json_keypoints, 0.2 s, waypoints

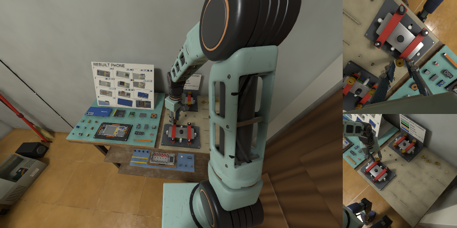R 448 115 73, 1 0 -100, -76 65 0, 35. Base. Head 0 49. Camera -2 135 640, 66 0 -75, 0 -100 0
{"arm": {"points": [447.2, 114.9, 192.9, 468.7, 97.0, 73.0, 427.0, 133.0, 72.8]}, "base": [0.0, 0.0, 0.000], "head": [0.000, 0.854]}

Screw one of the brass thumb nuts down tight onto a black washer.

{"arm": {"points": [447.2, 114.3, 192.8, 474.8, 109.2, 72.9, 420.7, 120.0, 72.7]}, "base": [0.4, -0.8, 0.001], "head": [0.000, 0.851]}
